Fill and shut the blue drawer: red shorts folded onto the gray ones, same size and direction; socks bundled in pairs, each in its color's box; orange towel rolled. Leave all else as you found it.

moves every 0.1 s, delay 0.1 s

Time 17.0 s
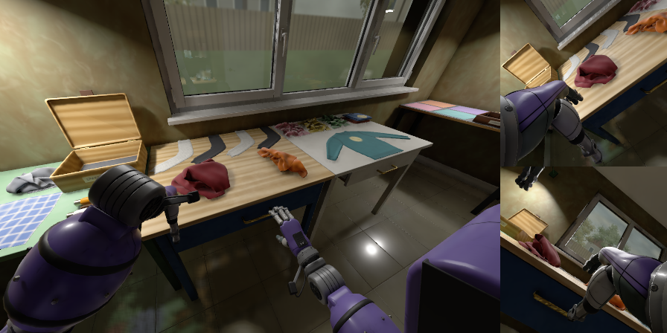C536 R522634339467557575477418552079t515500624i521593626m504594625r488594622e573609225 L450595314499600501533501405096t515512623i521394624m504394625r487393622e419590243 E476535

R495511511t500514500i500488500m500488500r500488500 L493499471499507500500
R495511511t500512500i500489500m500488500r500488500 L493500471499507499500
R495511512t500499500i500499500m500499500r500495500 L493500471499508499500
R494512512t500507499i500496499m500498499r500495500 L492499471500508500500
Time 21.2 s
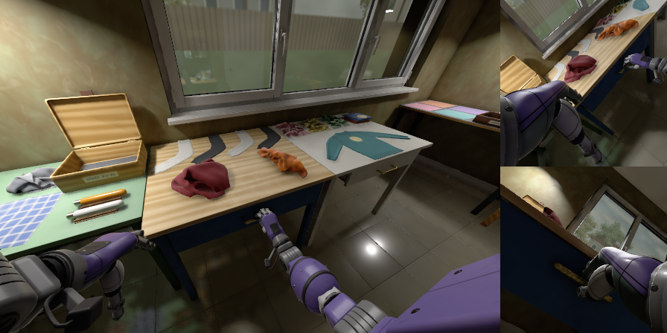C536 R510660366467557575477418552003t515538624i521557626m504556625r487559622e554612261 L442595283500600500504500400096t515512623i521394624m504394625r487393622e400589214 E476535

Rt500501500i500498500m500500499r500499499
Rt501511496i499492497m500498498r500497499
Rt502521490i499485494m500494496r500496498
Rt504527486i499482492m501491496r501495498
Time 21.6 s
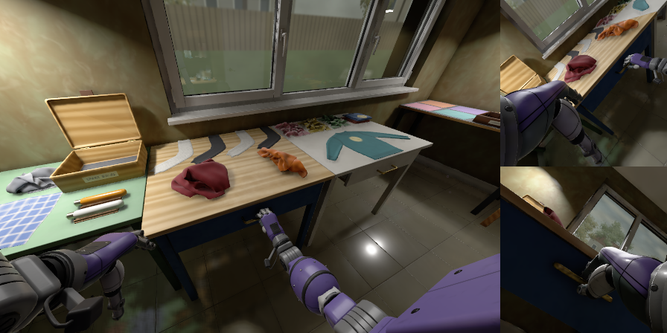C536 R510660366467557575477418552000t515541624i521556626m504554625r487558622e554612261 L442595283500600500504500400096t515512623i521394624m504394625r487393622e400589214 E476535

Rt503525487
hold
Rm500495497
hold
R500497499i498483492
R502497494
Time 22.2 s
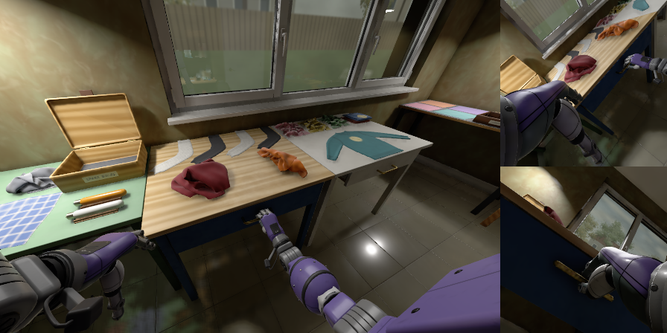C536 R510661365467558575477418553000t516545622i522554625m505550624r488556621e553612261 L442595283500600500504500400096t515512623i521394624m504394625r487393622e400589214 E476535

R504497489
R506497483
R508496481
R508496479e516502479
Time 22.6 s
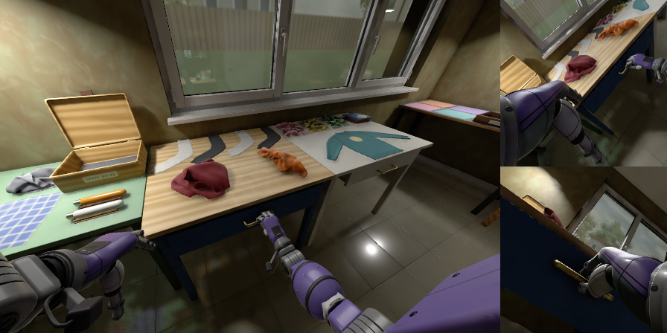C536 R512661362467558575477418553000t516545622i526552624m505550623r488555620e556612257 L442595283500600500504500400096t515512623i521394624m504394625r487393622e400589214 E476535

R508496480
R508496480
R509496479
R509496479
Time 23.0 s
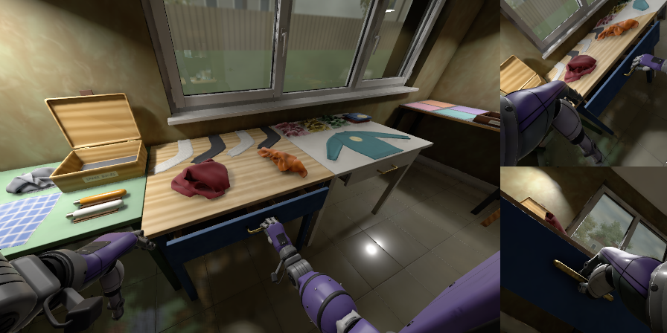C536 R516661353467558575477418553000t516545622i526552624m505550623r488555620e561613248 L442595283500600500504500400096t515512623i521394624m504394625r487393622e400589214 E476535

R509496480 L500500499
R509496480t503523488i494484492
R509496479
R509496479
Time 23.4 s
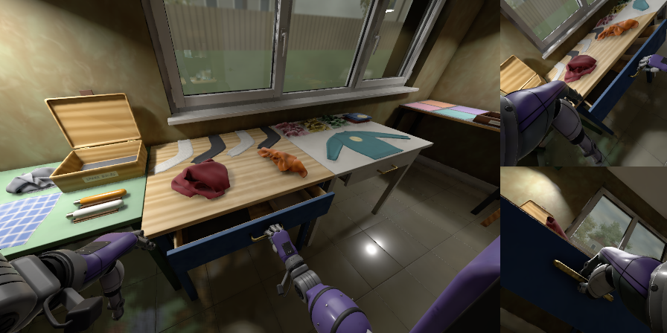C536 R519661345467558575477418553000t516545622i524553624m505550623r488555620e565613240 L442595283500600500504500400096t515512623i521394624m504394625r487393622e400589214 E476535

R510496480t505523488i500484493r500498499
R510496480
R510496481
R508496484
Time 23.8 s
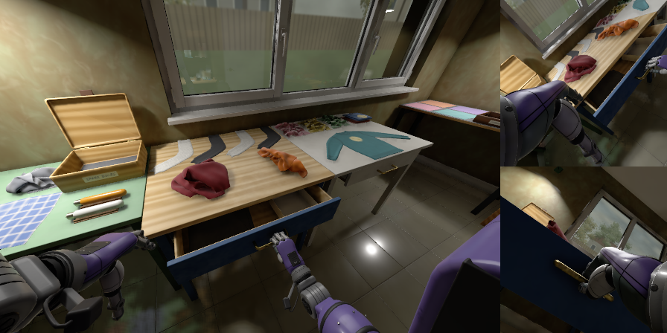C536 R523661336467558575477418553000t515545622i520553625m505550623r488555620e569612233 L442595283500600500504500400096t515512623i521394624m504394625r487393622e400589214 E476535

R507496488
R504496494
hold
hold
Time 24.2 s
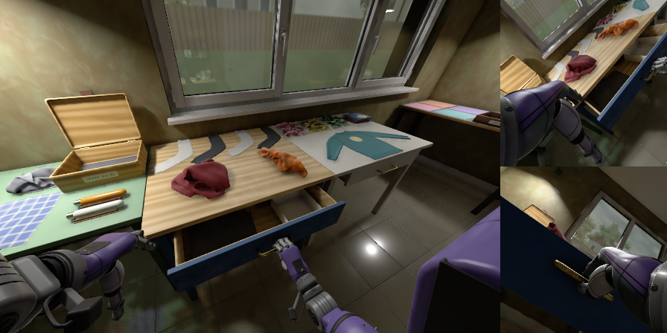C536 R525661331467558575477418553000t516545622i520553625m505550623r488554620e571610228 L442595283500600500504500400096t515512623i521394624m504394625r487393622e400589214 E476535

R503496495
R506496490
R508496484t504523489
R510496481
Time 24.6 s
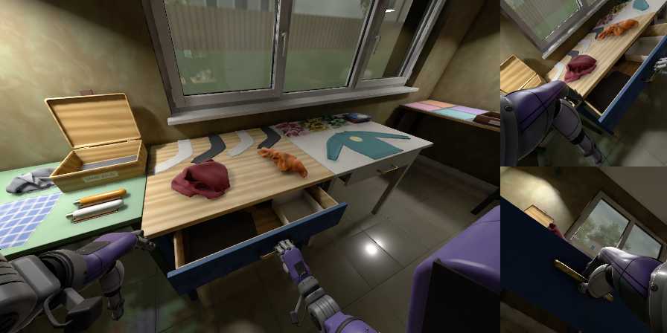C536 R526661328467558575477418553000t516545622i520553625m505550623r488555620e571610227 L442595283500600500504500400096t515512623i521394624m504394625r487393622e400589214 E476535

R510496479
R510497479
R510497480t504523488
R510497480
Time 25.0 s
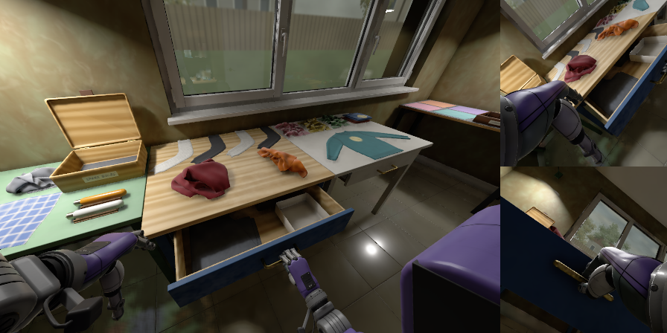C536 R530661320467558575477418553000t516545623i520553625m505550623r488555620e574608220 L442595283500600500504500400096t515512623i521394624m504394625r487393622e400589214 E476535

R510497480
R510497479
R510497479
R510497479
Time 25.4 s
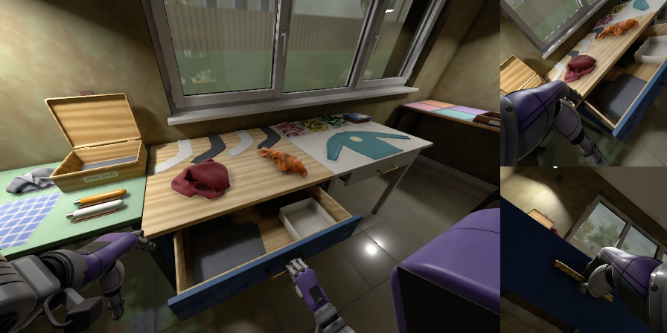C536 R533661311467558575477418553000t516545622i520553625m505550623r488555620e577605214 L442595283500600500504500400096t515512623i521394624m504394625r487393622e400589214 E476535

R510498479
R510498479
R510498480t504522489
R510498479
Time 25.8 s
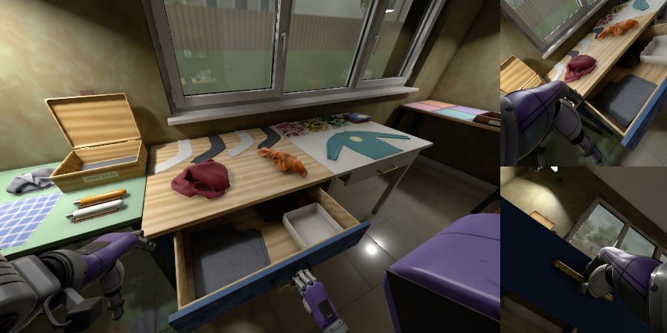C536 R537661303467557575477418553000t516545622i520553625m505550623r488555620e579601209 L442595283500600500504500400096t515512623i521394624m504394625r487393622e400589214 E476535

R510498479
R510498480
R509498484
R507498488
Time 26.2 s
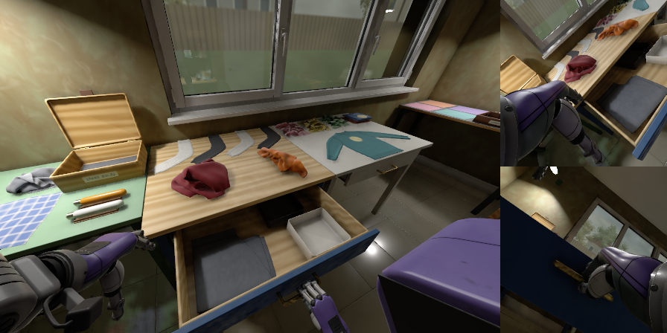C536 R540661294467557575477418553000t516545622i520553625m505550623r488555620e580598204 L442595283500600500504500400096t515512623i521394624m504394625r487393622e400589214 E476535

R504498493
hold
Rt503522489
Ri499483492
E500502
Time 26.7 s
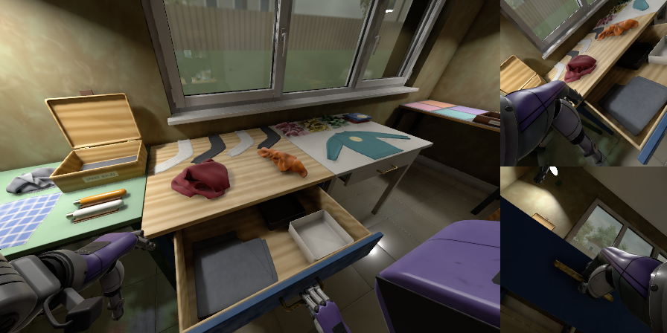C536 R541661292467557575477418553000t516545622i520553625m505550623r488555620e581597202 L442595283500600500504500400096t515512623i521394624m504394625r487393622e400589214 E476535

E496518
E490544
E484567
E483571
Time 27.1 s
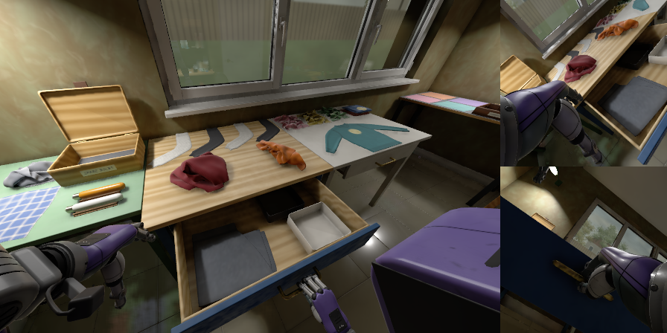C540 R540659293466557574476418552000t516545622i523553625m505549623r488554620e581595204 L441593283500600500506500400096t515512623i521394624m504394625r487393622e400587213 E475539

E487553
hold
hold
Rt503521489i496485493
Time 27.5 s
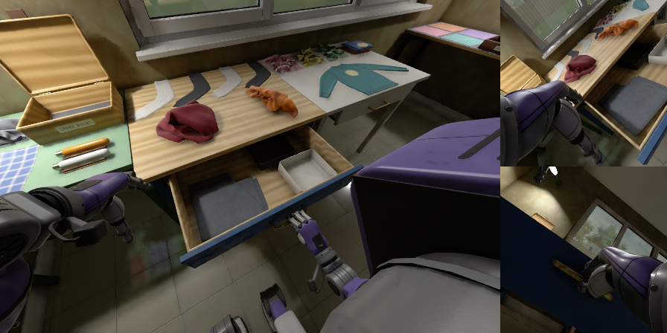C554 R536653298461557572473418551000t516545622i523553625m505549623r488554620e582589211 L438587281500600500512500401096t515512623i521394624m504394625r487393622e401581209 E471554

hold
Ri499485493
Rt503523487
R501498500
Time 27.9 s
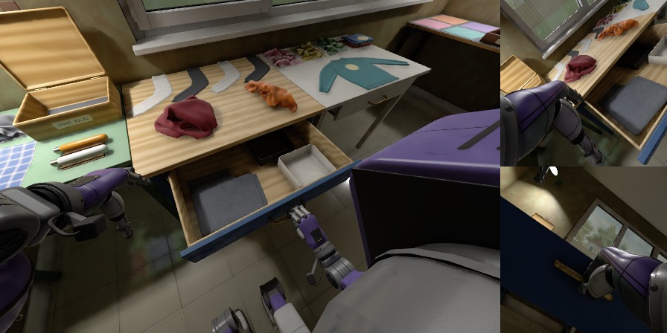C555 R536653298461557572473418551000t515545622i520553625m505549623r488554620e583589212 L437587281500600500512500401096t515512623i521394624m504394625r487393622e401581209 E471554

R498498505
R494498511i494486493
R490498520t502523488
R486497527t503522489i494491496r500500501
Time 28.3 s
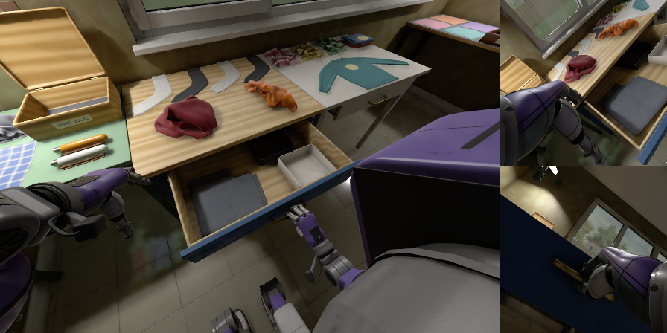C555 R535653300461558572473418551000t516546621i526549623m505549622r488553619e582589213 L437587281500600500512500401096t515512623i521394624m504394625r487393622e401581209 E471554

R484496530i494493496
R485496530i495490495
R485496529t504522489i497487494r500499500
R485496529i498487494
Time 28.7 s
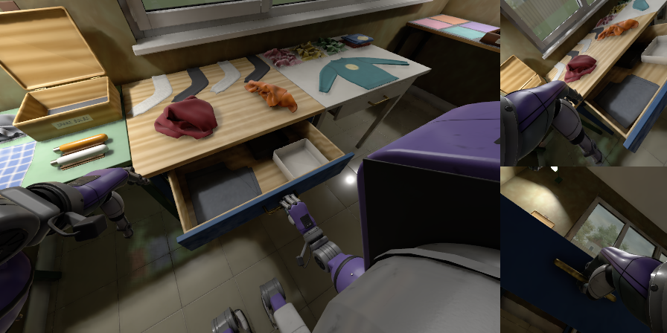C555 R529653311461557572473418550000t514547621i522551624m505549623r488553620e579594219 L437587281500600500512500401096t515512623i521394624m504394625r487393622e401581209 E471554

R485496530r500499500
R485497530i501485493m500496498r500499500
R485496529
R485496529t504520490i499488494m500497499r500499500
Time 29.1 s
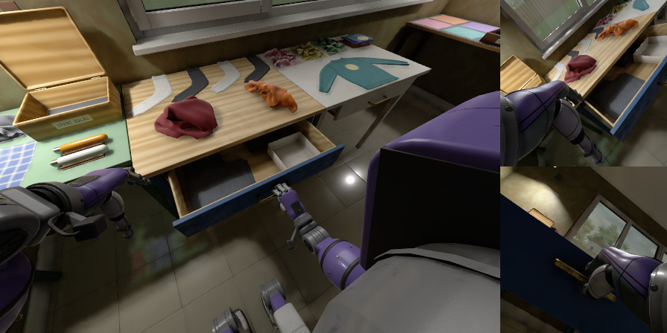C555 R523653323461557572473418550000t514547621i521551624m504549623r488552620e575599227 L437587281500600500512500401096t515512623i521394624m504394625r487393622e401581209 E471554

R485496529t503512494i500493497m500499500
R485496529t502504498i500498499m499502501r499501501
R485496529t500495501i499504501m499504502r499502501
R485497529
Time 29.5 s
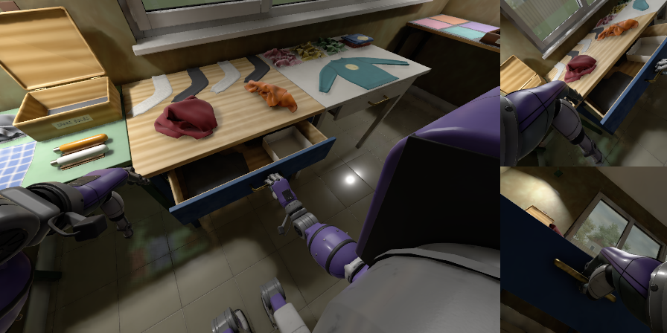C555 R517653335461557572473418550000t514545621i523551624m504550623r488551621e570602236 L437587281500600500512500401096t515512623i521394624m504394625r487393622e401581209 E471554

R485498529r500501500
R485500528t501510497i500496499m500499500r500499500
R485500528t503522491i499489496m501496498r501497499
R485500528t504528487i498486494m501494497r501496499
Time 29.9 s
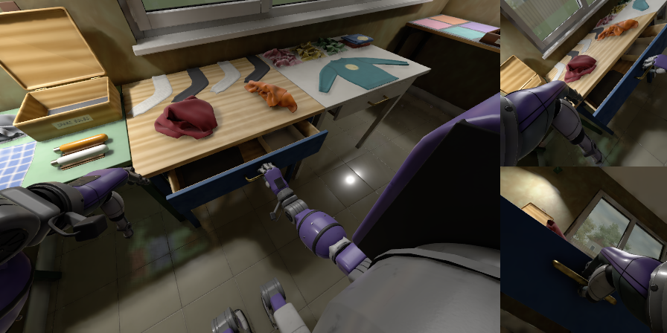C555 R511653347461557573473418550000t514541623i522553625m503552624r487553621e564605247 L437587281500600500512500401096t515512623i521394624m504394625r487393622e401581209 E471554

R485498528
R484497529i498488494
R484496528r500499499
R485496527i499487493m501495497
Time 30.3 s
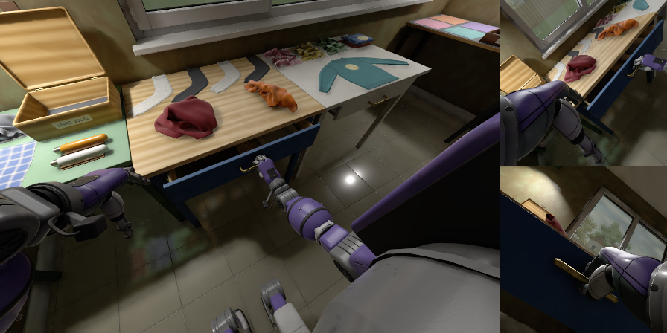C555 R505653358461557572473418550000t513545622i521551624m504550624r488549620e558605258 L437587281500600500512500401096t515512623i521394624m504394625r487393622e401581209 E471554

R487496523
R490496518i499488494
R494496510
hold
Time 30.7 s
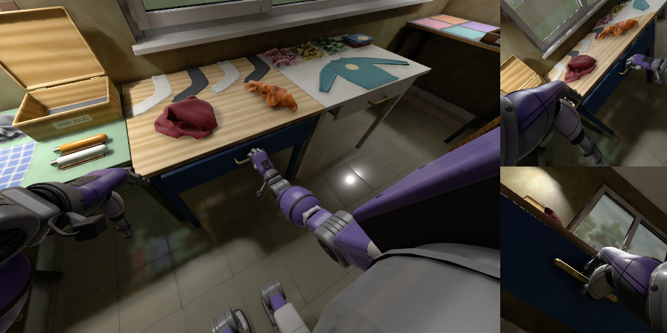C555 R500653368461557572473418550000t514545622i523549623m504550624r488548619e551603268 L437587281500600500512500401096t515512623i521394624m504394625r487393622e401581209 E471554

Rt505524488i496490495
hold
hold
Rt504517492i499495497m500500499r499505501
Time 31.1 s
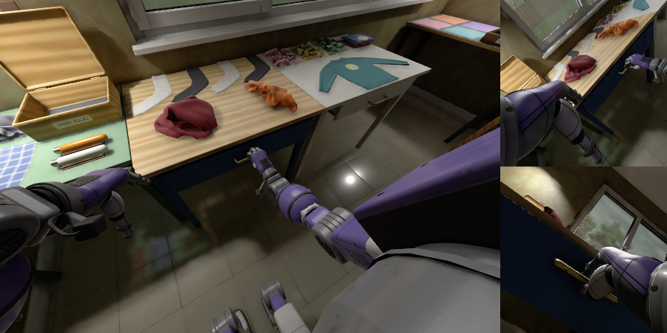C555 R499653369461557572473418550000t513544622i521549623m505550624r488548619e550603269 L437587281500600500512500401096t515512623i521394624m504394625r487393622e401581209 E471554

Rt502497499i501509501m499511501r499513502
Rt501480502i501521502m499516501r500516502
R500498500t501477503i501517502m499521503r500517501
Rt501481502i500515501m500520503r500512500
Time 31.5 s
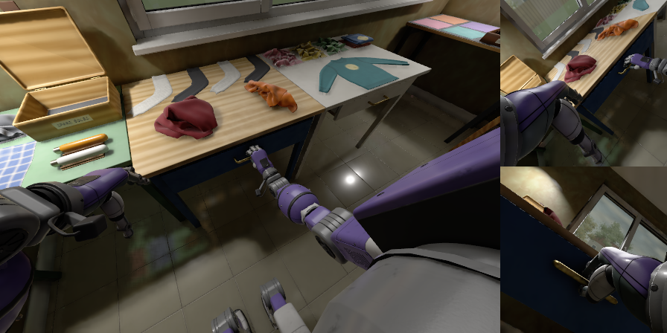C555 R499653369461556573473417550000t514541622i521555624m504552622r487557621e551603269 L437587281500600500512500401096t515512623i521394624m504394625r487393622e401581209 E471554

Rt500492501i500510501m500514502
Rt500499500i500505500m501510501
Ri500503500
Rt501502500i499500500
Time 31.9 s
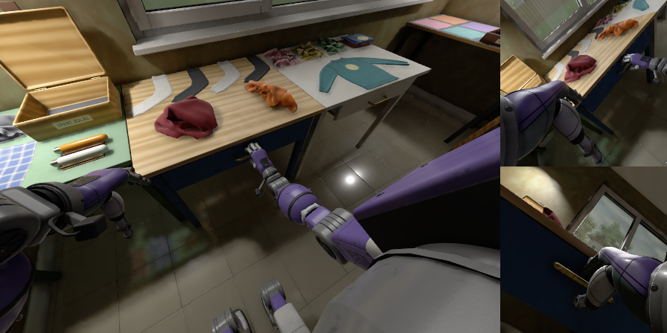C555 R499652369461556573473417550038t514520624i522573625m504573625r487572621e551603269 L437587281500600500512500401096t515512623i521394624m504394625r487393622e401581209 E471554

Ri499499500m500503500
Ri499498500m500503501
Ri500498500m500502501
R501502499
R504498494m499501501
R508492486
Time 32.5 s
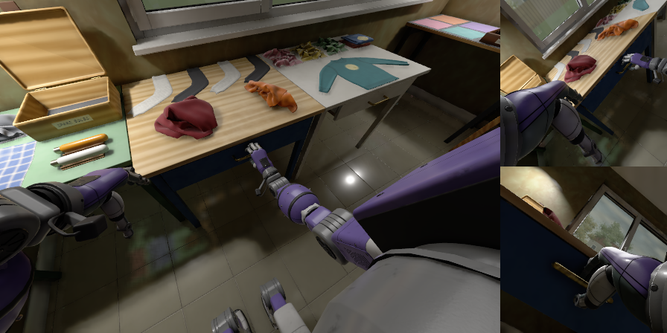C555 R499652369461557573473418550036t515522624i521571625m504575625r487572621e551603269 L437587281500600500512500401096t515512623i521394624m504394625r487393622e401581209 E471554

R512485479499500499500m500498500
R513478475498500499500m500497499
R512474474495500498500m500497499
R511471474491500496500
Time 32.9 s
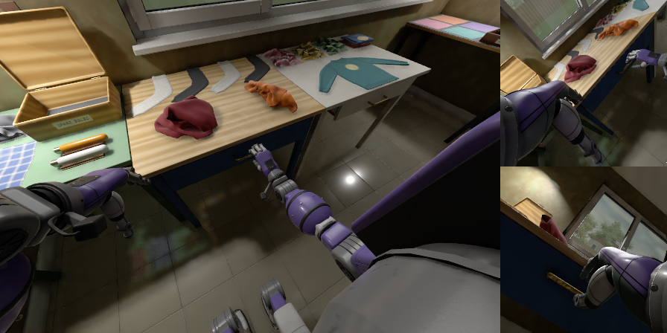C555 R504644360462560571472420552035t515522624i521571625m504573625r487572621e560605256 L437587281500600500512500401096t515512623i521394624m504394625r487393622e401581209 E471554

R510467476489500494500m500499500
R508466478489500494500
R506465482490500494500
R505464487489500494500
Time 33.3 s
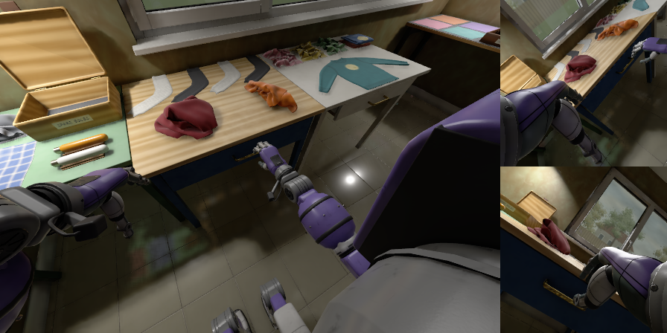C555 R508631349468573560466432565034t515522624i521571625m504571625r487572621e568603242 L437587281500600500512500401096t515512623i521394624m504394625r487393622e401581209 E471554

R505463491488500493500
R504464494487500493500
R503462496487500493500
R503460497487499493500
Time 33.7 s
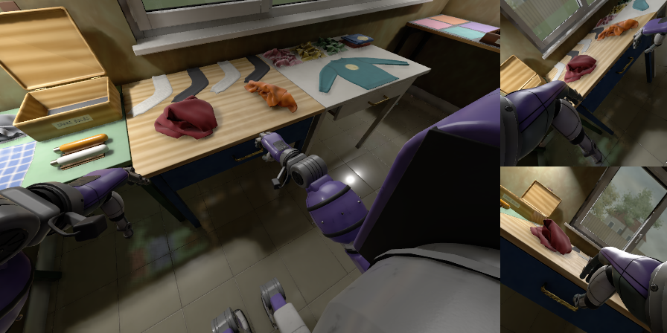C555 R511615345476586545460449576034t515522624i521571625m504571625r487572621e571602242 L437587281500600500512500401096t515512623i521394624m504394625r487393622e401581209 E471554

R503461498487499493500
R503461499487500493500
R504459501486500493500
R504459502486500493500e490485560
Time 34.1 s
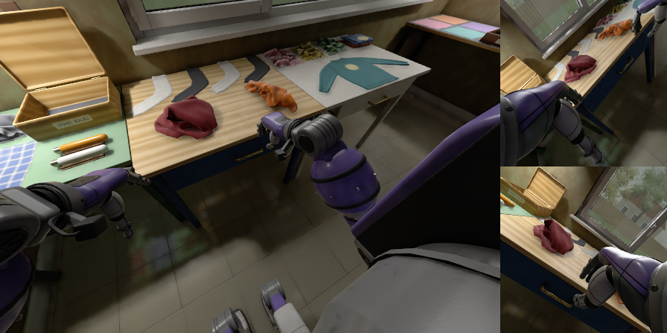C555 R512598343485595528455469584034t515522624i521571625m504571625r487572621e572601259 L437587281500600500512500401096t515512623i521394624m504394625r487393622e401581209 E471554

R503465502489500494500
R502473502491500495500
R502485502
R501494502498500499500
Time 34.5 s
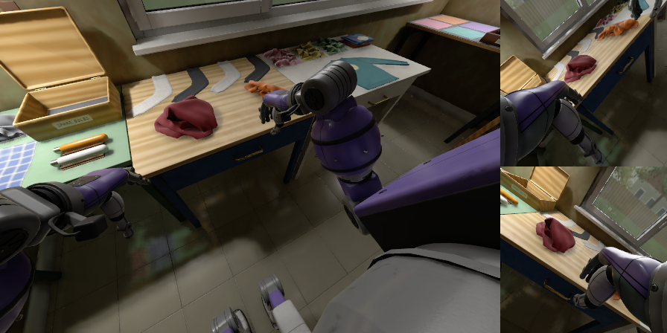C555 R514584343493599513454485587034t515522624i521571625m504571625r487572621e568594280 L437587281500600500512500401096t515512623i521394624m504394625r487393622e401581209 E471554

R500499501
hold
R500500500
B503498500
B508495500
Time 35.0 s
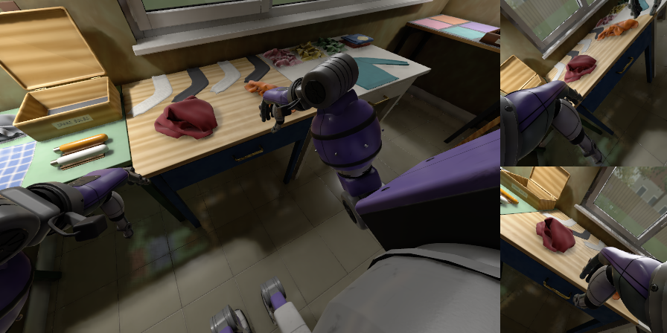C555 R514584343493599512453486587034t515522624i521571625m504571625r487572621e568593283 L437587281500600500512500401096t515512623i521394624m504394625r487393622e401581209 E471554

B515491500
B522487500
B528482500
B533479500
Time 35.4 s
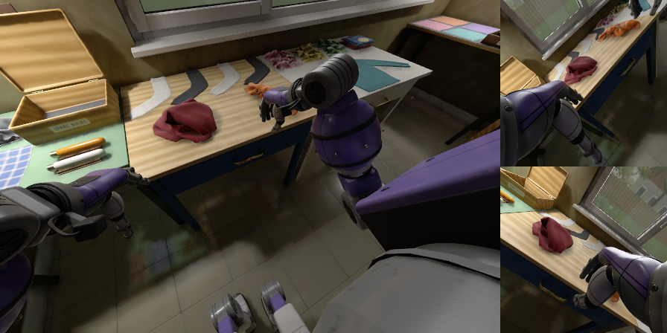C554 R514584343493599512453486587034t515522624i521571625m504571625r487572621e568593283 L437587282500600500512500401096t515512623i521394624m504394625r487393622e401581210 E471554

B539476500
B544472500
B548470500
B553467500
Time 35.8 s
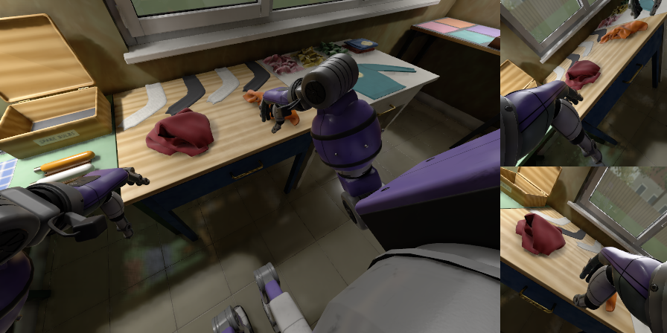C555 R514584343493599512453486587034t515522624i521571625m504571625r487572621e568593283 L437587281500600500512500401096t515512623i521394624m504394625r487393622e401581209 E471554

B555466500
B558464500
B560462500
B559463500
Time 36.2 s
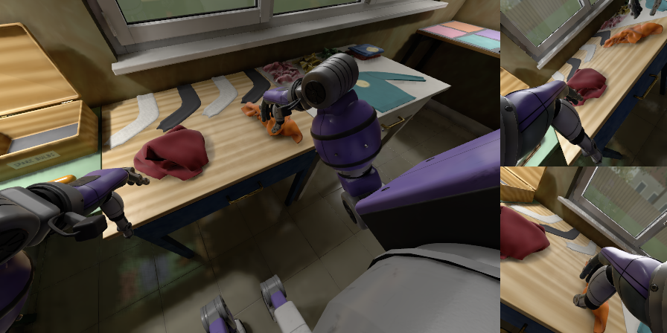C554 R514584343493599512453486587034t515522624i521571625m504571625r487572621e568593283 L437587282500600500512500401096t515512623i521394624m504394625r487393622e401581210 E471554

B560463500
B558464500
B557464500
B555466500
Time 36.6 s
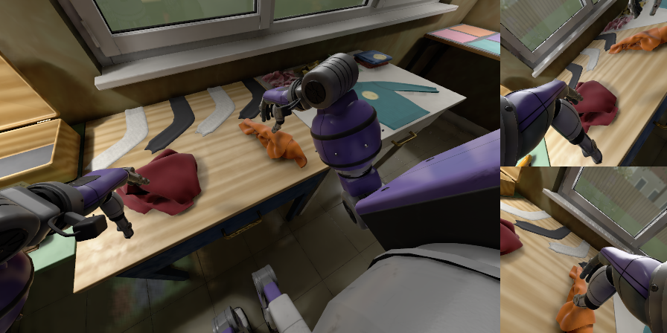C555 R514584343493599512453486587034t515522624i521571625m504571625r487572621e568593283 L437587281500600500512500401096t515512623i521394624m504394625r487393622e401581209 E471554

B553467500
B549469500
B544472500
B539475500
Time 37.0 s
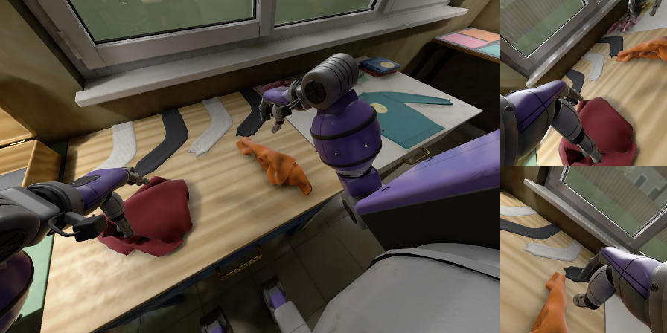C555 R514584343493599512453486587034t515522624i521571625m504571625r487572621e568593282 L437587281500600499512499401096t515512623i521394624m504394625r487393622e401581209 E471554

B534479500
B528483500
B523486500
B516490500
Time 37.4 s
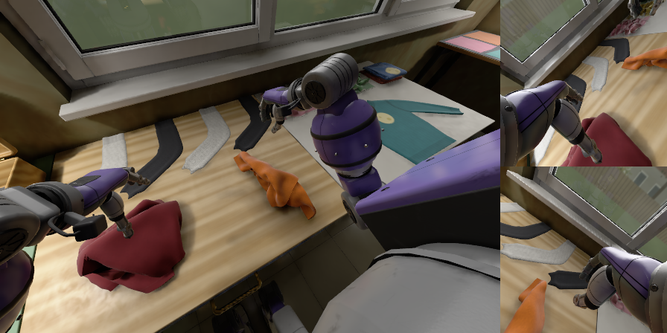C555 R514584343493599512453486587034t515522624i521571625m504571625r487572621e568593283 L437587281500600500512500401096t515512623i521394624m504394625r487393622e401581209 E471554

B510494500
hold
hold
hold
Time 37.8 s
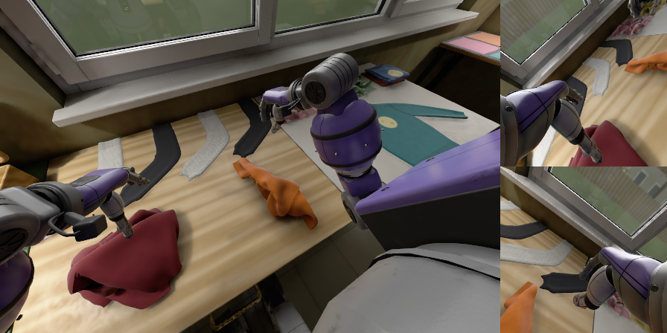C555 R514584343493599512453486587034t515522624i521571625m504571625r487572621e568593282 L437587281500600499512499401096t515512623i521394624m504394625r487393622e401581209 E471554

hold
hold
E505497
E525484
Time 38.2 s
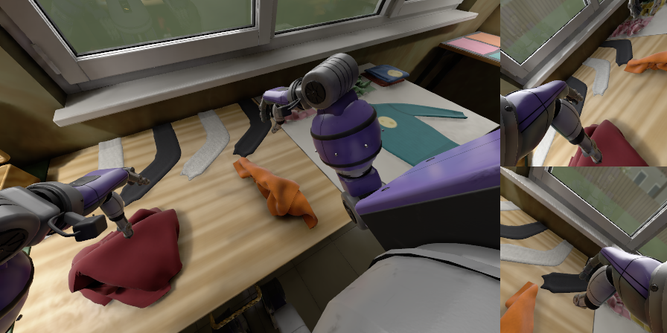C555 R514584343493599512453486587034t515522624i521571625m504571625r487572621e568593283 L437587281500600500512500401096t515512623i521394624m504394625r487393622e401581209 E471554

E555464
E583445
E596436
E587442
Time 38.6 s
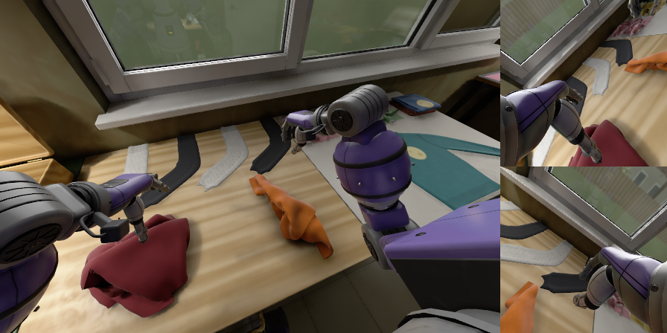C548 R535587337495599513470486594034t515522624i521571625m504571625r487572621e577596268 L449590290500600500493500400096t515512623i521394624m504394625r487393622e399584226 E482547

E558462
hold
hold
hold
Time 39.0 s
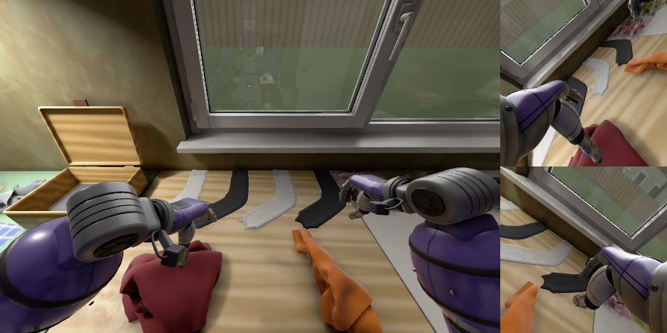C536 R567592319500599514500486599034t515522624i521571625m504571625r487572621e586601241 L470595301500600500464500407096t515512623i521394624m504394625r487393622e404589254 E499536

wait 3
E500501
E500515
E500540
E500562
